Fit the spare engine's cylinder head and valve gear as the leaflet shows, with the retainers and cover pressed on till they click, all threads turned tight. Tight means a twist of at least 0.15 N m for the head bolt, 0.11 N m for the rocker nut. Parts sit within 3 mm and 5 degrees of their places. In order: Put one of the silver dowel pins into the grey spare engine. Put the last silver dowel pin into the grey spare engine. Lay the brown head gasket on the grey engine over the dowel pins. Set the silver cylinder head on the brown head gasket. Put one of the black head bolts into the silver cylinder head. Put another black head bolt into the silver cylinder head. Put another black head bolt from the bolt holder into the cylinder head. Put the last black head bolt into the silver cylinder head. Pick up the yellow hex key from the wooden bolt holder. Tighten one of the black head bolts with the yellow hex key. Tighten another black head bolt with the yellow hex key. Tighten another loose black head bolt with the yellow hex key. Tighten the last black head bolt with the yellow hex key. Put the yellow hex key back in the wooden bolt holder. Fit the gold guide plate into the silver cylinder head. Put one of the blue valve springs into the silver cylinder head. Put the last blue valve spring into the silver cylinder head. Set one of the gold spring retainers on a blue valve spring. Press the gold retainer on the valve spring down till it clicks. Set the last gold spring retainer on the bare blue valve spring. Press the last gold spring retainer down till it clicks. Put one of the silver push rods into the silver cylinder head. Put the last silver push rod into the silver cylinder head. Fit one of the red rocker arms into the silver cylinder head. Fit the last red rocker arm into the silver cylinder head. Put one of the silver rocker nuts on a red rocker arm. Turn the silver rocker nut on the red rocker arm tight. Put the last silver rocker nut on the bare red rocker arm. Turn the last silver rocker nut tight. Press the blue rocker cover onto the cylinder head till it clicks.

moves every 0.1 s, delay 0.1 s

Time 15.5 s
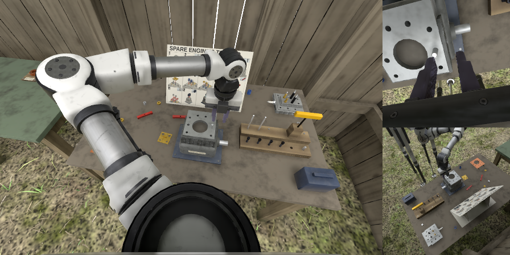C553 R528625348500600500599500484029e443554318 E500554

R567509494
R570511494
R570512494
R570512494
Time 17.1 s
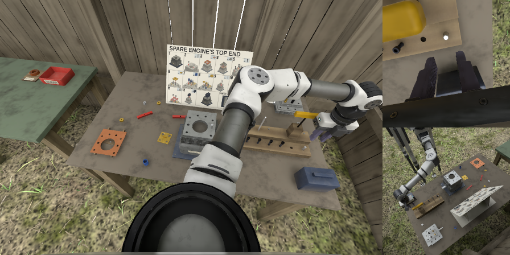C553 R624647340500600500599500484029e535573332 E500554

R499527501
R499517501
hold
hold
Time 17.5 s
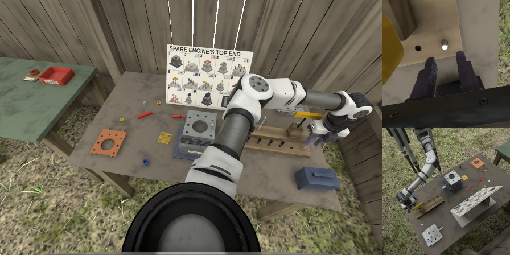C553 R624655340500600500599500484029e535577332 E500554

R500500500
hold
R500501500
R500505502
R500511503
R500520504
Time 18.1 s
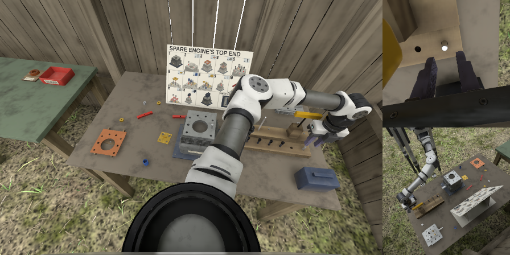C553 R624656341500600500599500484029e536578332 E500554

R500526503
R500524503
R500517501500501500500
R499508500
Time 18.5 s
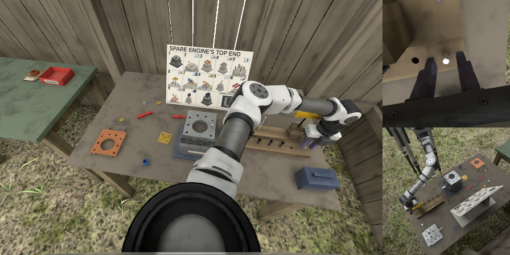C553 R624665342500600500599500484029e537583331 E500554

R500503500
hold
R500500500500500500494
hold
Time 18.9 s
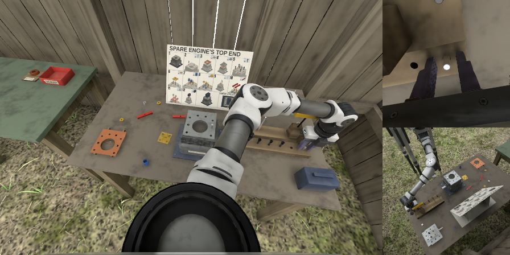C553 R624666342500600500599500483029e537583331 E500554

hold
hold
hold
R500500500500500500494
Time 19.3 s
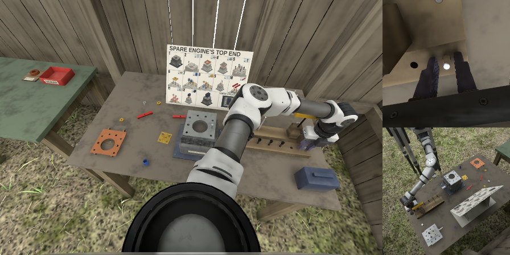C553 R624666342500600500599500483023e537583331 E500554

hold
R500500500500500500494
hold
R500500500500500500497
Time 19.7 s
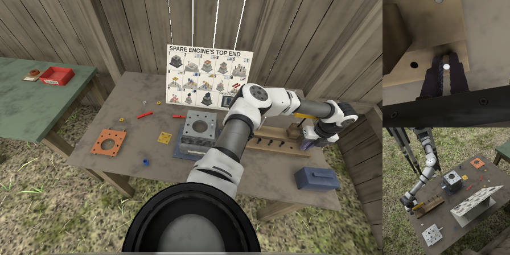C553 R624666342500600500599500483011e537583331 E500554

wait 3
R500500500500500500497
hold
hold
R500493500
R500484500
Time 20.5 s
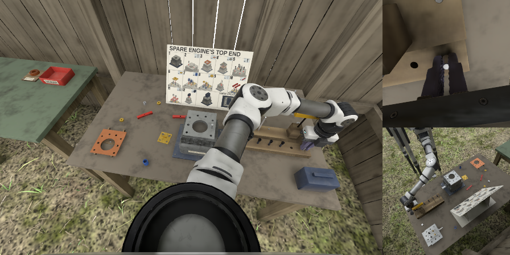C553 R623666342500600500599500483009e537583331 E500554

R501467500
R500454500
R500440500
R499435500
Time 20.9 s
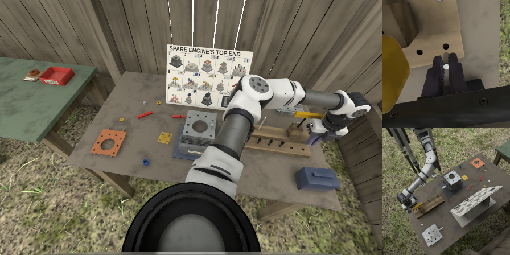C553 R624649342500600500599500483009e535574332 E500554

R499436500
R496443501
R482453506
R466462512
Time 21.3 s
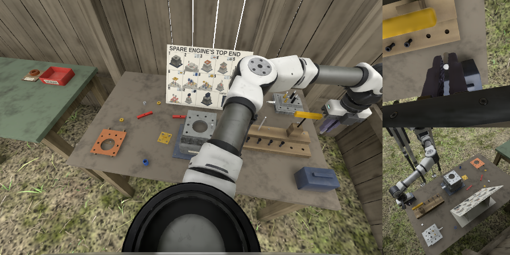C553 R621626343500600500599500483009e531562333 E500554

R450474519
R442484522
R437493524
R435497524
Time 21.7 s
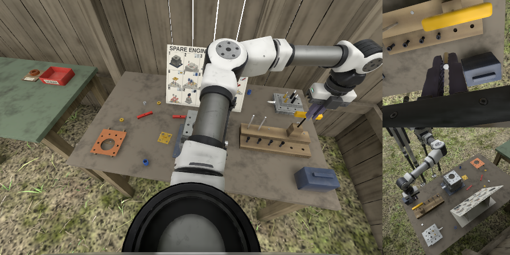C553 R599618351500600500599500483009e509556337 E500554

R434500522
R434501520e440495498
R434503516e440496494
R433504513e440497490
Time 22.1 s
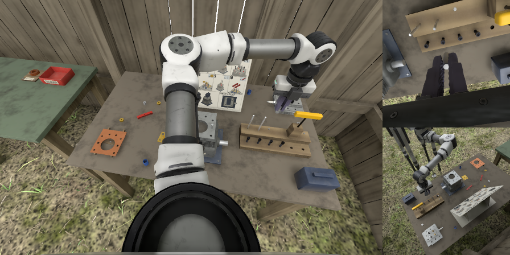C553 R573618358500600500599500483009e485555337 E500554

R432505508
R431506505
R432507501
R432508497
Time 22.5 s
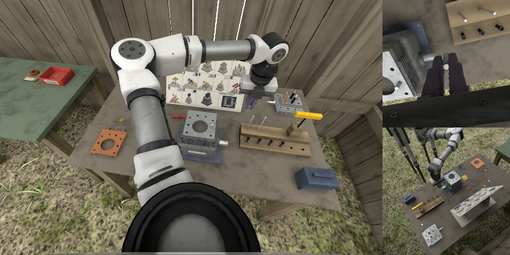C553 R546621360500600500599500483009e460555329 E500554

R433510493
R433511490
R433511489
R434511489
